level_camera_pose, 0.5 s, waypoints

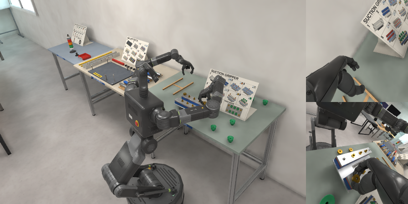R 293 1116 1603, 0 100 0, -95 0 31, 20, tips 16 28 124, 24 62 125, 6 64 125, -10 40 64, -21 39 57. L 202 1023 1948, 0 100 0, -98 0 -21, 53, tips 15 -13 124, 23 -81 125, 7 -81 125, -10 -40 66, -21 -39 59. Base. Camera 2066, -6 55 83, 99 11 0
R573779651500600500405500531020t500500500i500500500m500500500r500500500l500500500 L551756737500600500402500479053t500500500i500500500m500500500r500500500l500500500 B500500500

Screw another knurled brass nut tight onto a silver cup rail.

R573779650500600500434500575004t502525491i498487496m499487495r499500495l501501496 L550756737500600500402500479053t500499500
